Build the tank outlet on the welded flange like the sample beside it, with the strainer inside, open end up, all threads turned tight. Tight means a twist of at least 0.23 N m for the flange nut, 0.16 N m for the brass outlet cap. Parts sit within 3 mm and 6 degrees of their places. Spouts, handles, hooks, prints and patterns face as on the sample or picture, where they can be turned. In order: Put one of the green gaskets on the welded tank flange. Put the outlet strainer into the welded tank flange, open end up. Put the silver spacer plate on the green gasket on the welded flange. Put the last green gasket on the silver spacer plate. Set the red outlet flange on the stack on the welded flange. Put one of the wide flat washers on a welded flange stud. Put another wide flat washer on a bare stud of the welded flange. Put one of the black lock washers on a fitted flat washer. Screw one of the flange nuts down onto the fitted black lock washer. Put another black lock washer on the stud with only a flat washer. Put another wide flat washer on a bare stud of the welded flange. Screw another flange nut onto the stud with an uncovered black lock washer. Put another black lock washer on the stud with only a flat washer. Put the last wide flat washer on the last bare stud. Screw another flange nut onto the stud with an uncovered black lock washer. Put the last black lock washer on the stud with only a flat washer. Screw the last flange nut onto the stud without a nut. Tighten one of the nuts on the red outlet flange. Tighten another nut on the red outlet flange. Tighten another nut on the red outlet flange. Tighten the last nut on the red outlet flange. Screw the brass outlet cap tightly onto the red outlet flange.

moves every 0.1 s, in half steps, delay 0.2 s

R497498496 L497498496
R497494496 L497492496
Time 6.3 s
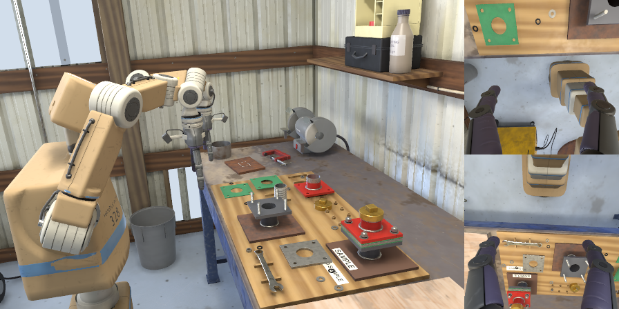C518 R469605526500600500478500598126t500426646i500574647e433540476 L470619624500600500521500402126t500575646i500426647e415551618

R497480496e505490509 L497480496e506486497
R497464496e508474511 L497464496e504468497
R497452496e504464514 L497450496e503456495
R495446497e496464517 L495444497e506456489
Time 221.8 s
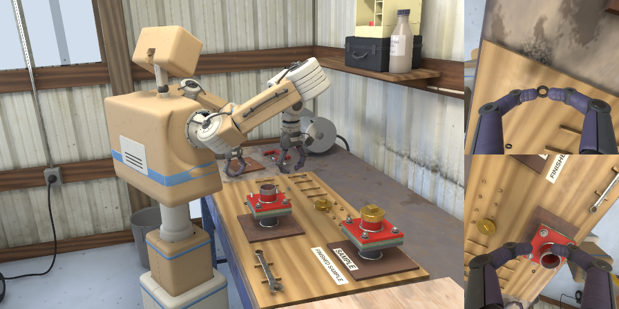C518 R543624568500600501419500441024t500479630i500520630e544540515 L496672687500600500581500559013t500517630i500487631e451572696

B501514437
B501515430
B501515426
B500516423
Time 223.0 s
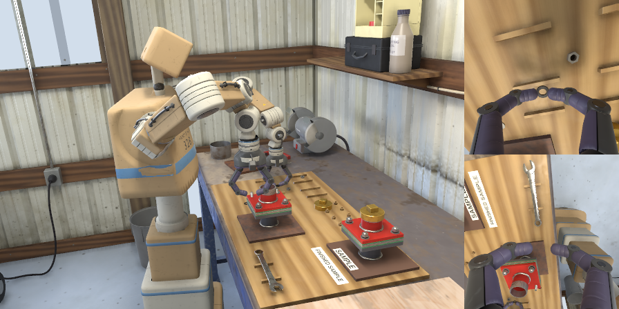C518 R503624525500600501400500503024t500479630i500520630e472540482 L541672647500600500600500496013t500517630i500487631e511572682

B500513440
B500512446
B500510454
B500508461
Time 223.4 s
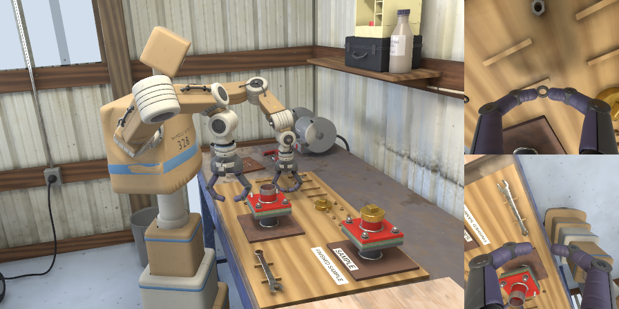C518 R488624518500600501402500522024t500479630i500520630e450540482 L547672632500600500598500478013t500517630i500487631e524572672

B500506471
B500504480
B500502489
Lt500495498i500510495
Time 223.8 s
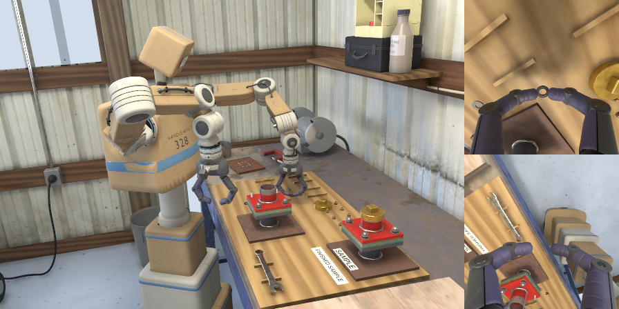C518 R480624516500600501405500531024t500479630i500520630e439540484 L550672623500600500595500469013t500517630i500487631e531572665

hold
hold
L488482490500504500500
L478462475500508500500
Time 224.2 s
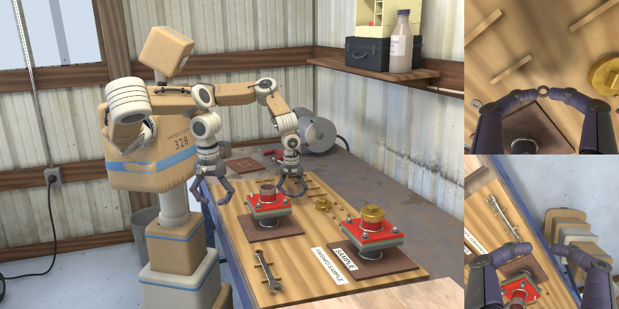C518 R480624516500600501405500531024t500479630i500520630e438540484 L550672623500600500595500468013t500517631i500488631e531572665

L465440457500514500500
L455424444500518500500
L450416437500520500500
L452416436500520500500
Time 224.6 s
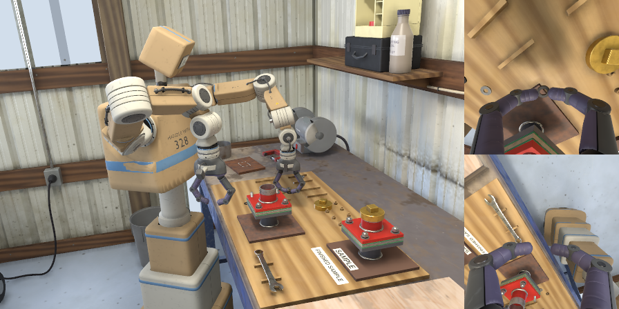C518 R480624516500600500405500531024t500479630i500520630e438540484 L544660614500600500591500460013t500517631i500488631e529564660

L457424444500518500500
L463438455500516502500
L474458472500512502500
L483476482
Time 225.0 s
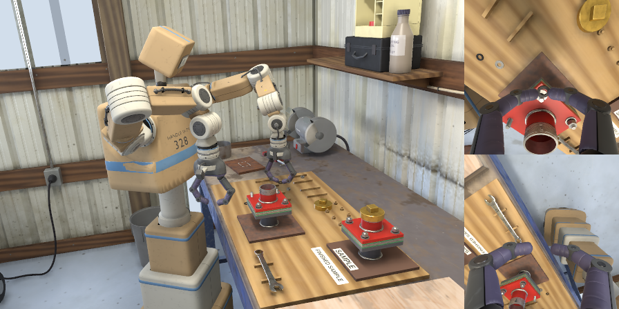C518 R480624516500600501405500531024t500479630i500520630e438540484 L535645602500600500585500448013t500517631i500488631e524555651

L491490493500502500500
hold
hold
L498508502
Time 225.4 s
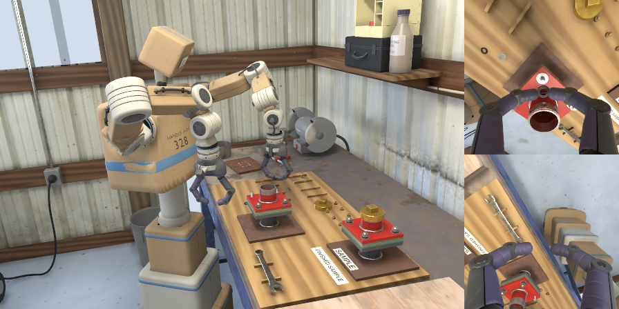C518 R480624516500600501405500531024t500479630i500520630e438540484 L533642599500600500584500445013t500517631i500488631e523553649

L496518503t500493496i500508495
L497526505
L497530505
L498526502498500500500
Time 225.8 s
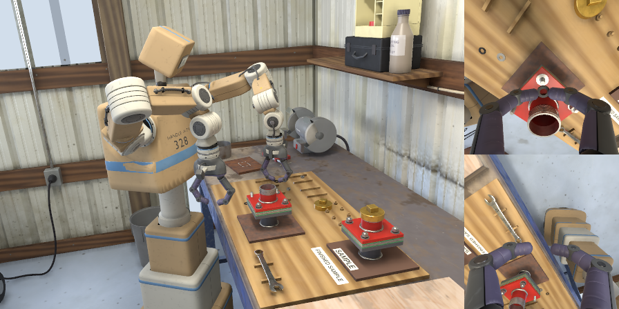C518 R480624516500600501405500531024t500479630i500520630e438540484 L532646599500600500584500445013t500517631i500488631e523555648

L498522502
L499516504
L499512504
L498512502
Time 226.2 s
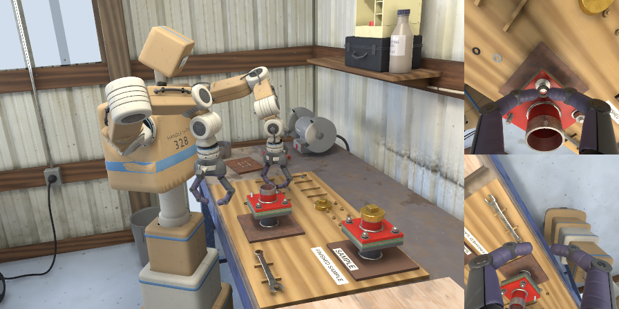C518 R480624516500600501405500531024t500479630i500520630e438540484 L532651599500600500584500445013t500517631i500488631e524559648

L498512502
L498510502
L498506502
hold
